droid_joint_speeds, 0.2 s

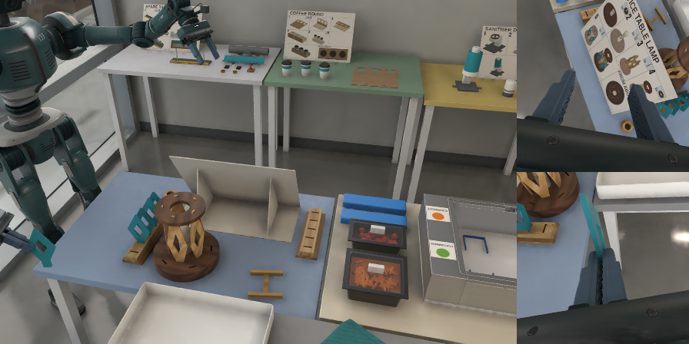R joints 38 53 -24 54 -81 54 -62, 611 -492 218, 70 38 -61, 50 -87 3, 3. L joints 88 26 -44 55 -123 84 3, 710 251 513, 62 -17 -77, -26 -97 1, 58. Torso joints 493. Base. Camera 1604 -977 1055, -42 72 -56, 87 49 -2

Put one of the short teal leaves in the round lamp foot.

[0.01, -0.01, 0.00, -0.03, 0.01, 0.01, -0.02, 1.00, 0.01, -0.01, -0.01, -0.01, -0.01, 0.00, 0.00, 0.47, 0.000, 0.007, -0.020, 0.05]
